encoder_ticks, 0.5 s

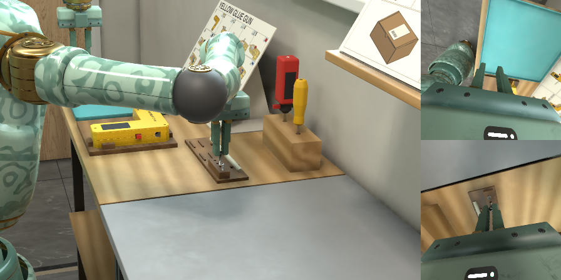R joints 107 65 -91 116 -125 108 -55, 484 -306 65, 1 0 -100, -95 31 -1, 8. L joints 113 61 -78 124 -124 128 90, 443 259 161, 0 0 -100, 94 -33 0, 25. Torso joints 179. Base. Camera -347 -1388 616, 56 75 -36, 81 -59 2
3268,2787,1008,3370,628,3277,1423,8,3329,2739,1159,3457,640,3509,3068,25,179,0,0,2048

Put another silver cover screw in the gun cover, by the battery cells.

3309,2710,1057,3464,650,3359,1554,7,3329,2739,1159,3457,640,3509,3068,25,179,0,0,2048
